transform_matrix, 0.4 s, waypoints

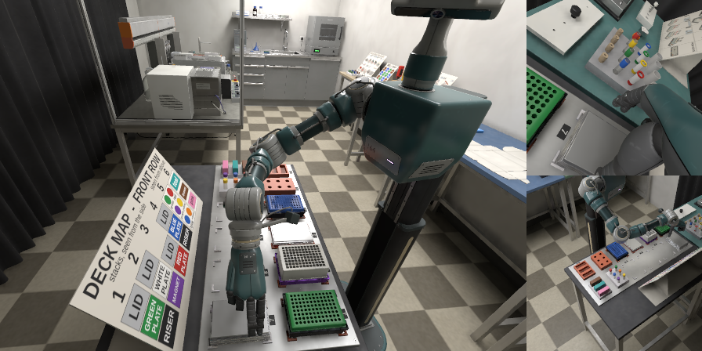R 501 195 80, -1 0 -100, 19 98 0, 96, tips 15 -9 124, 23 102 125, 7 102 125, -10 40 65, -22 40 58. Base. Camera 595 481 613, -27 -79 -55, -96 29 5
matrix: -0.982 0.189 -0.009 0.501 0.189 0.982 -0.002 0.195 0.008 -0.003 -1.000 0.080; gripper: 0.096; thumb: 0.015 -0.009 0.124; index: 0.023 0.102 0.125; middle: 0.007 0.102 0.125; ring: -0.010 0.040 0.065; little: -0.022 0.040 0.058
base: 0.000 0.000 0.000

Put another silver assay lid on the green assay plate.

matrix: -0.982 0.189 -0.005 0.531 0.189 0.982 0.002 0.190 0.005 0.001 -1.000 0.054; index: 0.024 0.102 0.126; ring: -0.010 0.041 0.065
base: 0.000 -0.001 0.000
